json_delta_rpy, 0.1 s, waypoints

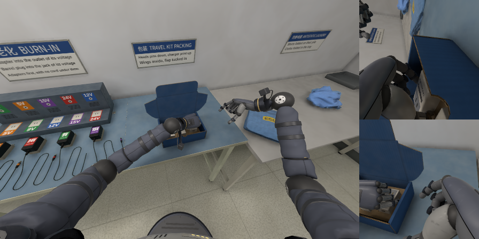R 573 -218 168, -19 64 -74, 96 29 0, 50, tips 15 2 125, 15 92 126, 7 43 74, -10 41 66, -21 39 60. L 611 -59 54, 67 1 -74, -18 97 -15, 35, tips 15 -12 124, 15 -79 125, 6 -44 68, -10 -41 59, -22 -40 54. Head 1 46. Camera 131 2 587, 70 2 -72, 3 -100 0

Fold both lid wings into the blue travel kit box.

{"right": {"position": {"x": 0.2, "y": 0.6, "z": 0.0}, "rotation": {"roll": -0.1, "pitch": -0.2, "yaw": 0.0}, "thumb": {"thumb_x": 0.0, "thumb_y": 0.1, "thumb_z": 0.0}, "index": {"index_x": 0.2, "index_y": 0.1, "index_z": -0.1}, "middle": {"middle_x": 0.0, "middle_y": 0.0, "middle_z": 0.1}, "ring": {"ring_x": -0.1, "ring_y": 0.0, "ring_z": -0.9}, "little": {"little_x": -0.4, "little_y": -0.8, "little_z": -0.7}}, "left": {"position": {"x": 0.2, "y": 0.0, "z": 4.8}, "grip": 0.35, "thumb": {"thumb_x": -0.1, "thumb_y": -1.0, "thumb_z": 0.0}, "index": {"index_x": 0.0, "index_y": -0.4, "index_z": 0.0}, "middle": {"middle_x": 0.0, "middle_y": 0.0, "middle_z": 6.0}, "ring": {"ring_x": 0.0, "ring_y": 0.5, "ring_z": 4.4}, "little": {"little_x": 0.7, "little_y": 0.1, "little_z": 3.4}}, "head": {"pan": -0.3, "tilt": 0.0}}
